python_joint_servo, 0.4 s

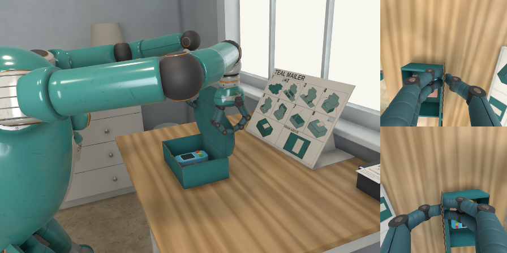R joints 105 51 -75 79 94 -89 -125, 579 -149 174, 2 0 -100, -100 8 -2, 0, tips 0 -9 128, 12 6 130, -12 7 130. L joints 99 48 -61 77 86 -99 -130, 585 154 190, 1 1 -100, 100 1 1, 0, tips 0 8 145, 12 -7 147, -12 -7 146. Torso joints 433. Base. Camera 179 -933 524, 31 89 -34, 93 -35 -7
right.servo_j([1.830, 0.892, -1.304, 1.378, 1.641, -1.556, -2.174])
right.gripper.move(0.000)
right.move_thumb(0.000, -0.009, 0.128)
right.move_index(0.012, 0.006, 0.130)
right.move_middle(-0.012, 0.007, 0.130)
left.servo_j([1.733, 0.843, -1.070, 1.337, 1.505, -1.722, -2.269])
left.gripper.move(0.000)
left.move_thumb(0.000, 0.008, 0.145)
left.move_index(0.012, -0.007, 0.147)
left.move_middle(-0.012, -0.007, 0.146)
torso.move(0.433)
base.move(0.000, 0.000, 0.000)

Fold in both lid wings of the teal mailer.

right.servo_j([1.822, 0.938, -1.307, 1.508, 1.611, -1.523, -1.790])
right.move_thumb(0.000, -0.003, 0.124)
right.move_index(0.012, 0.001, 0.126)
right.move_middle(-0.012, 0.000, 0.126)
left.servo_j([1.695, 0.890, -1.044, 1.476, 1.486, -1.704, -1.887])
left.move_thumb(0.000, -0.007, 0.138)
left.move_index(0.012, 0.006, 0.141)
left.move_middle(-0.012, 0.002, 0.142)
